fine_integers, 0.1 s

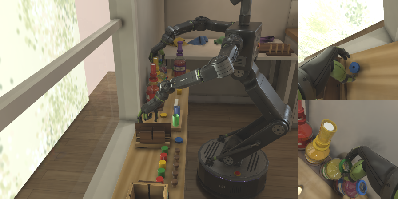R 545 144 220, -1 -6 -100, 82 57 -4, 46, tips 15 12 124, 24 73 125, 6 74 125, -10 42 56, -22 42 51. L 354 638 61, 0 0 -100, -76 -65 0, 62, tips 15 -8 124, 24 -85 126, 7 -85 125, -10 -40 66, -21 -39 60. Base. Camera -291 1777 825, 44 -79 -44, -88 -47 -4
54483,14422,21953,14438,27721,-909,4648,1535,1179,12420,2400,7301,12496,619,7352,12527,-1048,4213,5616,-2215,4216,5068,35444,63752,6077,28500,-13195,34,6211,1491,-811,12423,2404,-8519,12577,660,-8524,12547,-968,-4040,6580,-2095,-3940,5956,0,0,0

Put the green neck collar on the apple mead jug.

54395,14391,20436,14438,27723,-901,3195,1535,1779,12420,2400,7001,12496,619,7052,12427,-1069,4233,5607,-2175,4217,5050,35452,63633,4128,28499,-13196,27,5177,1491,-1411,12423,2404,-8119,12577,660,-8024,12546,-971,-4047,6568,-2070,-3938,5968,-6,10,-1
